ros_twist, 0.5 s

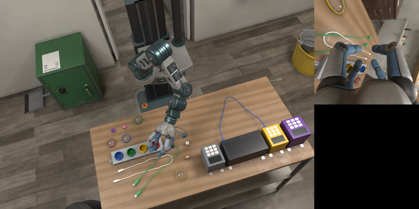R 631 -161 912, 55 -60 -58, -24 -78 58, 46, tips 0 -33 158, 33 0 158, 0 33 157, -33 0 158. Base. Camera 1169 -155 2186, -53 4 -84, 26 96 -12

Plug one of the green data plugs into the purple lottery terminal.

twist: {linear: {x: 0.055, y: -0.143, z: -0.076}, angular: {x: 0.08, y: 0.06, z: -0.29}}
gripper: {position: 0.046}
thumb: {thumb_x: 0.000, thumb_y: 0.000, thumb_z: 0.000}
index: {index_x: 0.000, index_y: 0.000, index_z: 0.000}
middle: {middle_x: 0.000, middle_y: 0.000, middle_z: 0.000}
ring: {ring_x: 0.000, ring_y: 0.000, ring_z: 0.000}
cmd_vel: {linear: {x: 0.000, y: 0.000}, angular: {z: 0.000}}
